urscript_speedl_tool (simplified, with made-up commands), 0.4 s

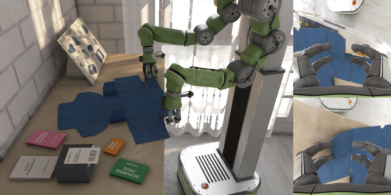R 10 720 1279, 7 96 -28, 22 -29 -93, 43, tips 18 -28 130, 18 31 130, -18 31 130, -18 -29 130. L 89 719 948, -6 96 27, 22 28 -93, 43, tips 18 28 130, 18 -31 130, -18 -31 130, -18 28 130. Base. Camera 754, -1 55 84, 100 2 0

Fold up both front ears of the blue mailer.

right: speedl(in_tool([0.000, 0.034, 0.059, 0.02, -0.01, -0.01]), a=5)
right: rq_move(163)
right: set_thumb([0.000, -0.002, 0.000])
right: set_index([0.000, 0.000, 0.000])
right: set_middle([0.000, 0.000, 0.000])
right: set_ring([0.000, 0.000, 0.000])
left: speedl(in_tool([0.000, -0.038, 0.060, 0.00, 0.00, 0.00]), a=5)
left: rq_move(162)
left: set_thumb([0.000, 0.003, -0.002])
left: set_index([0.000, 0.000, 0.000])
left: set_middle([0.000, 0.000, 0.000])
left: set_ring([0.000, 0.000, 0.000])
set_base([0.000, 0.000, 0.000])
